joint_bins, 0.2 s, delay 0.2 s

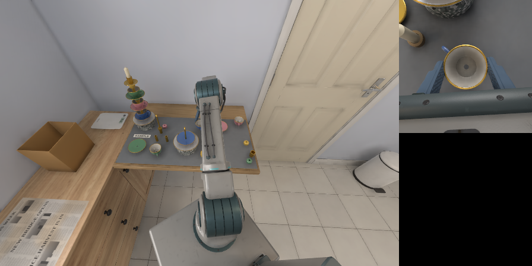R joints 26 58 -14 67 29 82 24, 573 -250 903, -15 46 -87, 94 33 1, 65. Torso joints 543. Base. Head -31 48. Camera -9 109 1553, 58 -35 -74, -52 -86 0

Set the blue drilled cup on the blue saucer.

120 117 131 132 109 138 103 132 128 128 128 128 128 128
